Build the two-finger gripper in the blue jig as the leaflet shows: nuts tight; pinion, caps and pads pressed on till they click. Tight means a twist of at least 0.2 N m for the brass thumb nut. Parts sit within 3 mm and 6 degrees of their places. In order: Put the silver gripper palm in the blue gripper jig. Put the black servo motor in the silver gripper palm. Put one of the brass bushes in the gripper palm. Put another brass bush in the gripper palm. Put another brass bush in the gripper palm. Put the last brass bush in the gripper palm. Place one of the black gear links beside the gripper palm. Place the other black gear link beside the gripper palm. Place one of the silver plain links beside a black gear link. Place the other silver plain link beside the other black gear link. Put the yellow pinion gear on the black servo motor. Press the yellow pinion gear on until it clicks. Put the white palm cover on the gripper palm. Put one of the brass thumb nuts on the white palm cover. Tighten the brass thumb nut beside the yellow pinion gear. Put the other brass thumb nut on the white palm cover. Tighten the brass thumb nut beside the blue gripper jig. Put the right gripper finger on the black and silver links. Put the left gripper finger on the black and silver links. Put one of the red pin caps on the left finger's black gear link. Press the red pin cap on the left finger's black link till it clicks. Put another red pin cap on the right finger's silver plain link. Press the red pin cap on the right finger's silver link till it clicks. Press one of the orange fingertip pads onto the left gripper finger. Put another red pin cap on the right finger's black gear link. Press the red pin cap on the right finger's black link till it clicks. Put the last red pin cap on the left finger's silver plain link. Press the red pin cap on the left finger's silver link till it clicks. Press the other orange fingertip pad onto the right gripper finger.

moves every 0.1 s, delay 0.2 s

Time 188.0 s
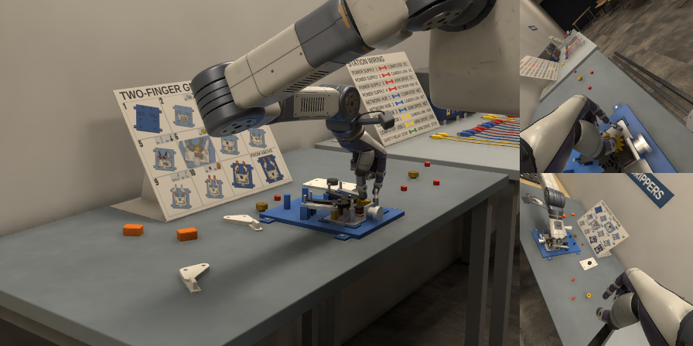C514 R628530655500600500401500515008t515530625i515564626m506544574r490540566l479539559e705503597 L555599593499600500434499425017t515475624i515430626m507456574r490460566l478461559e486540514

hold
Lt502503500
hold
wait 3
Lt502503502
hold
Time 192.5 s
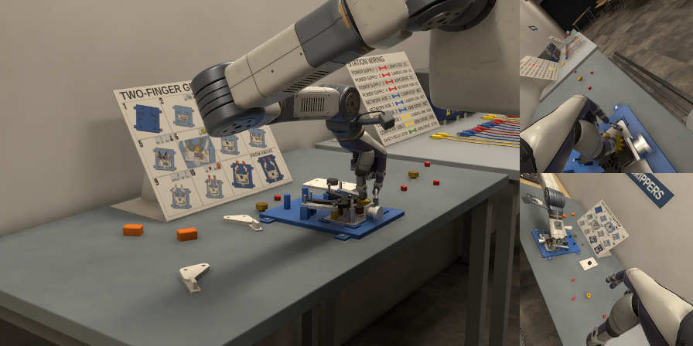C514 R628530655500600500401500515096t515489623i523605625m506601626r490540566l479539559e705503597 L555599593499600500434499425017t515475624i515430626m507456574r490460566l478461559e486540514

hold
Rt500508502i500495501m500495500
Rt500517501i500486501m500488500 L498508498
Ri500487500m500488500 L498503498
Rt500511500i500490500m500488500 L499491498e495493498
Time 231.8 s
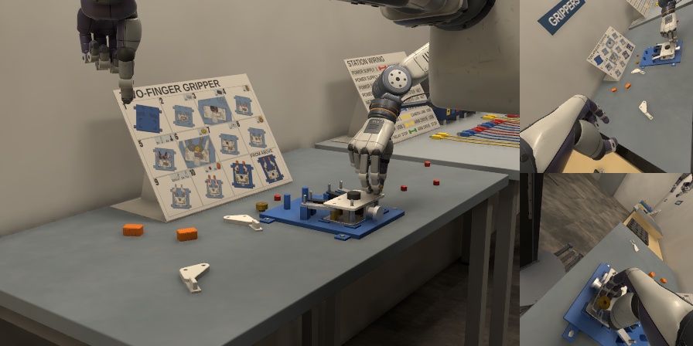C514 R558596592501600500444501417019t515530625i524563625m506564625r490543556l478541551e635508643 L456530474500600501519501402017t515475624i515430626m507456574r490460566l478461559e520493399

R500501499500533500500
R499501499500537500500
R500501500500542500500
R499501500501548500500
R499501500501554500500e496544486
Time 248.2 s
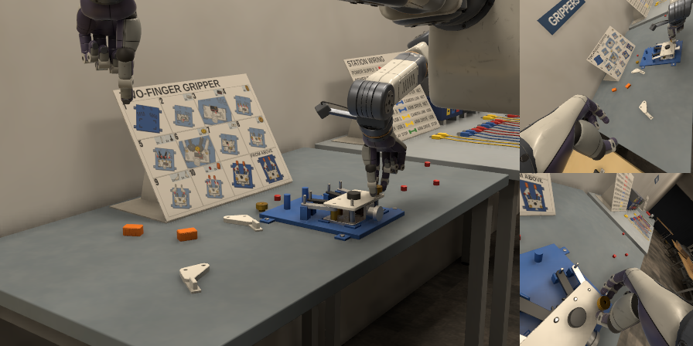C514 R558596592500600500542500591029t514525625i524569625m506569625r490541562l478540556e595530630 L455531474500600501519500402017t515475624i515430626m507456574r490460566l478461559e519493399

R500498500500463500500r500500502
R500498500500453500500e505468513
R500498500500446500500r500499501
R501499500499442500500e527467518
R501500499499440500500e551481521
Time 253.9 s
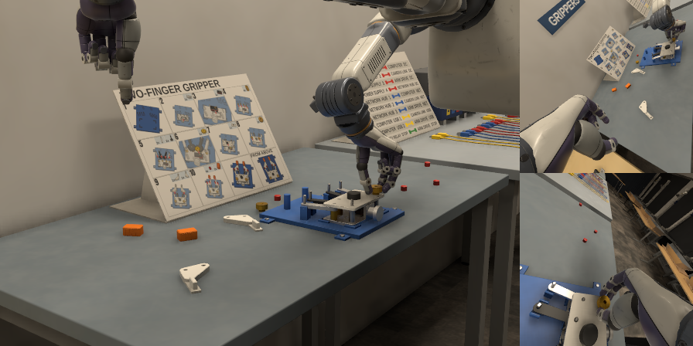C514 R558596592500600500590500544019t515530624i524564625m506564625r490540562l479539556e581506628 L455531474501600501519500402017t515475624i515430626m507456574r490460566l478461559e519493399

R501500500500556500500t501512497i499495499m499495499r500501497l500500498
R500500500500558500500l500501498e533507516
R501501500499559500500r500501498l500501498
R501501500499558501500t502512497e544506517
R501501500500558501500
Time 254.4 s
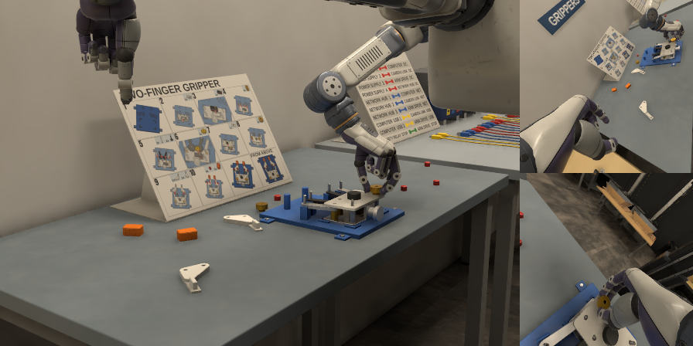C514 R558596592501600501592500460018t514530625i524564625m506563625r490541558l479540553e592511634 L455531474501600501519500402017t515475624i515430626m507456574r490460566l478461559e519493399

R501500499500558500500r499501499l500501499e549501514
R500501499500558500500
R500501499500558501500
R500501499500558501500e552497506
R500500499500555501500
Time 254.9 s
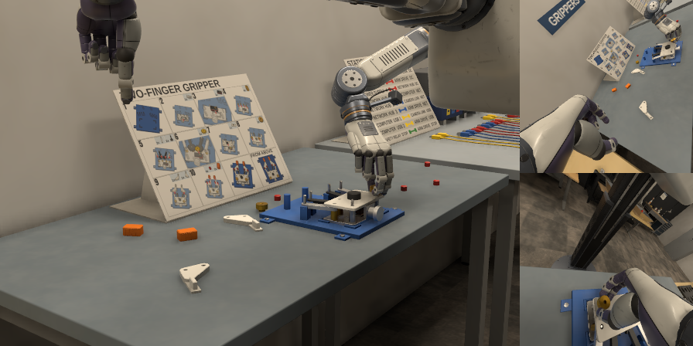C514 R558596592501600501528500404018t514530625i524564625m506563625r490542556l478541551e614513641 L455531474500600501519500402017t515475624i515430626m507456574r490460566l478461559e519493399

R500500500500551501500e536488502
R500501500500546501500
R500501499500539501500
R500501499500535501500e521502498
R500501499500533500500
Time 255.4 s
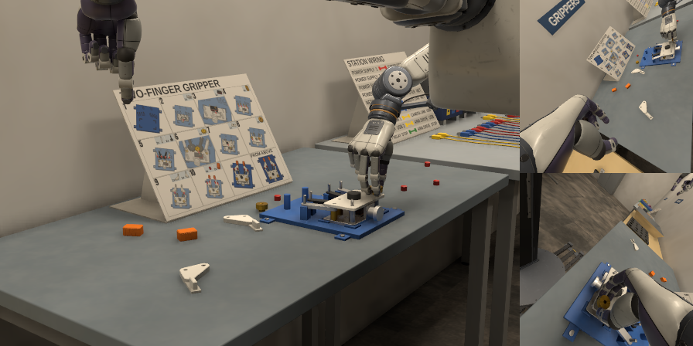C514 R558596592501600501438501421018t514530625i524564625m506563625r490542556l478541551e634509643 L455530474500600501519501402017t515475624i515430626m507456574r490460566l478461559e519493399

R500501499499535500500
R500501499500536500500t503511497r500501500l500501500
R500501499501539500500
R499501500501544500500
R499501500501551500500
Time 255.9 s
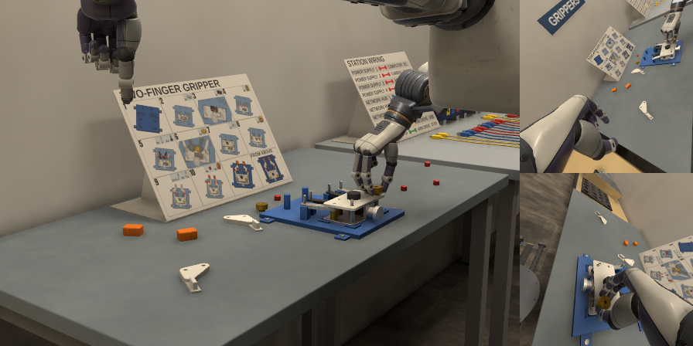C514 R558596592501600500405501468018t514530625i524563625m505563625r490543556l478542551e645516641 L455530474500600501519500402017t515475624i515430626m507456574r490460566l478461559e519493399

R499501500501557501500e489546485
R499501500501558501500
R499501501501559500500
R499501501501557499500e458550476
R499501500501544499500t504512497i498495498
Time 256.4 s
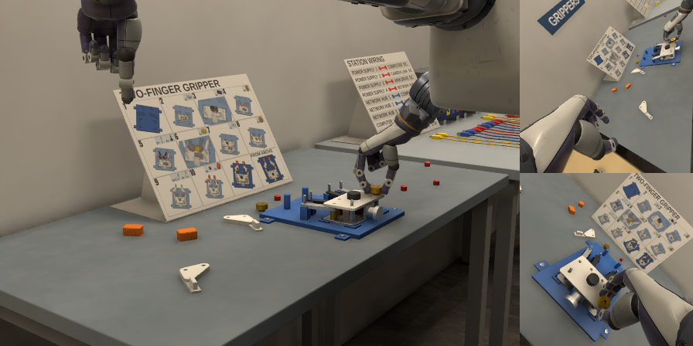C514 R558596592500600499410500543018t514530625i524563625m505563625r490543556l478542551e645535634 L456530474500600501519500402017t515475624i515430626m507456574r490460566l478461559e519493399

R500501500501528499500
R500501500501517499500
R500500501501514499500
R500501500501513499500
R500501501500513499500
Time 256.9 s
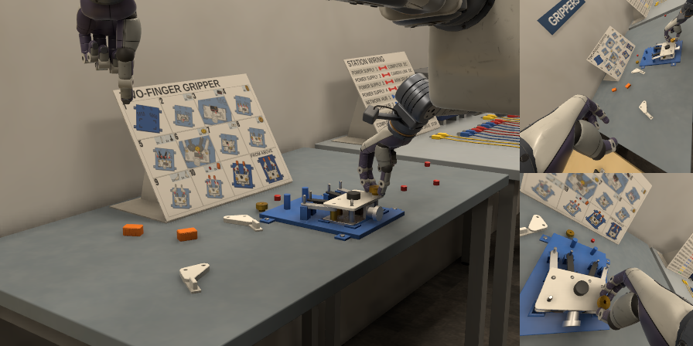C514 R558596592499600499453500588018t515530625i523564625m505563625r490543556l478542551e632551626 L455530474500600500519500402017t515475624i515430626m507456574r490460566l478461559e519493399

R500501500500512499500e489507493
R498500499500512500500e483498501
R498500498500512500500t501512496e464473519
R499501499499519500500e442447531
R500501501500528499500e430437527
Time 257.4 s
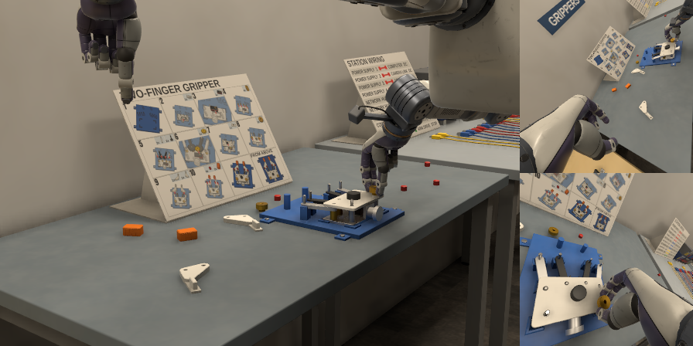C514 R558596592500600500472500596018t516530625i523564625m505563625r490543556l478542551e627555622 L455530474500600501519500402017t515475624i515430626m507456574r490460566l478461559e519493399

R500500502500534499500t503509497m501494497e438448513
R500500501501532499500e456468502
R501500501500527499500e472481498
R501500501500517499500
R500500501t502511498i500495499m500496499
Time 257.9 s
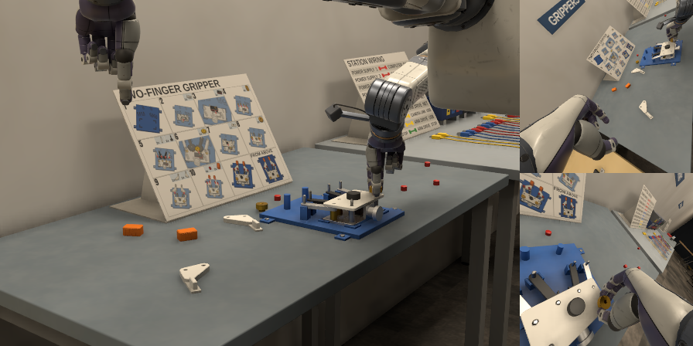C514 R558597592499600501519499598018t514530624i523564625m506563625r490543556l478542551e601533631 L455531474501600500519500402017t515475624i515430626m507456574r490460566l478461559e519493399

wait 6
Rt501510498i499496499m500497499
Rt501504499i500499499m500499499
Rt500499500i500501500m500501500
Rt500497500i500503500m500503500
Rt500495500i500505500m500505500
Ri500504500
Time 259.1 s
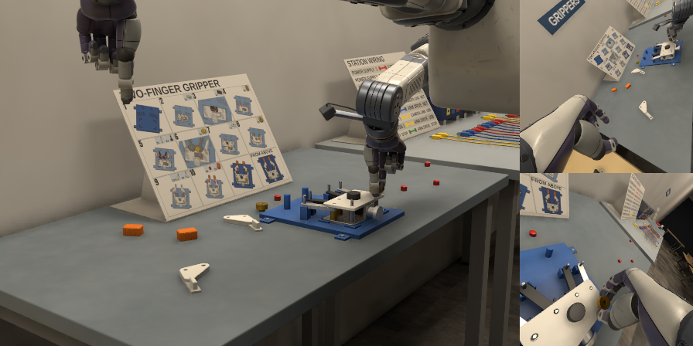C514 R558596592500600500529500596020t515529625i524564625m506564625r490543556l478542551e597531631 L455530474500600501519500402017t515475624i515430626m507456574r490460566l478461559e519492399

Rr500499502l500499501
Rr500497503l501498503
Rr500497504l501498505
Rr500499506
R500499500499499500500l500500503
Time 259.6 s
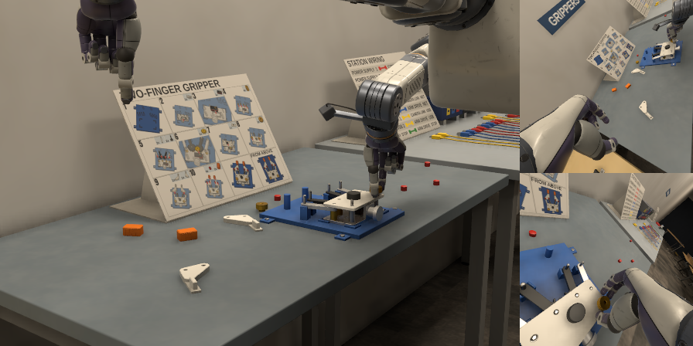C514 R558597592500600501529499596030t515524625i524569625m506569625r490542557l478541552e597531631 L455530474500600501519500402017t515475624i515430626m507456574r490460566l478461559e519492399

R500499500499492500500r500500502
R500498500500482500500r500500502l500500502e500486506
R500498500500468500500r500500502
R500497500500457500500r500500502e507470514
R501498500500448500500e514464517
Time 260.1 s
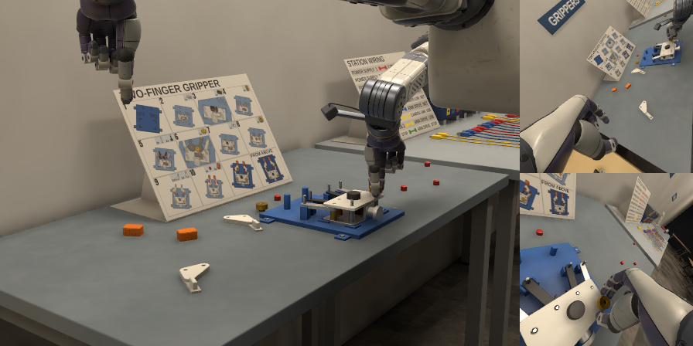C514 R558596592500600500523500597030t515524625i524569625m506569625r490540563l478540557e598529632 L455531474500600501519500402017t515475624i515430626m507456574r490460566l478461559e519492399

R501499500500443500500l501499501
R501499500499442500500e545473519
R500499500499441500500e569488518
R501500500499441501500e583497513
R501500501500440501500e577493507
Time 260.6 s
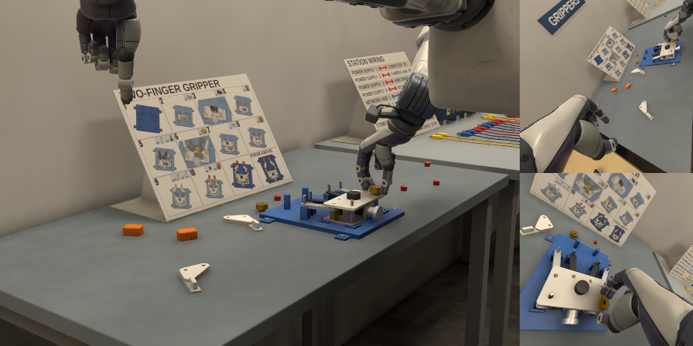C514 R558596592501600500448500585030t515524625i524569625m506569625r490540566l478539559e607513639 L455531474501600501519500402017t515475624i515430626m507456574r490460566l478461559e519493399

R500500501500440501500e555481504
R499499501499442501500
R498499501499455501500
R498499502499469501500
R499500501499479500500
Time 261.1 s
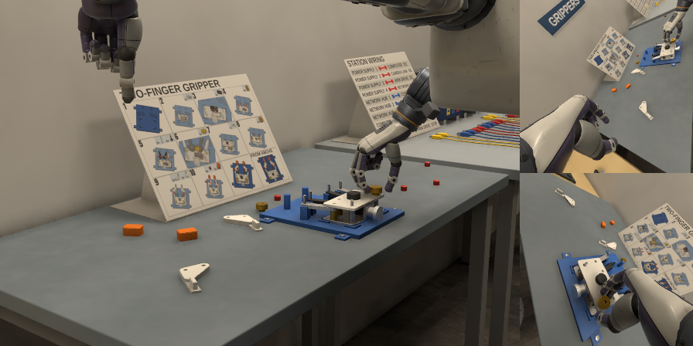C514 R559596591501600501400501493030t515524625i524569625m506569625r490540566l479539559e634506643 L456530474500600501519501402017t515475624i515430626m507456574r490460566l478461559e519493399

R500500501499481500500
R500500500499482500500
R500500500500482499500e479479498
R500500501500484499500e485486498
R500500500500486500500e492493499
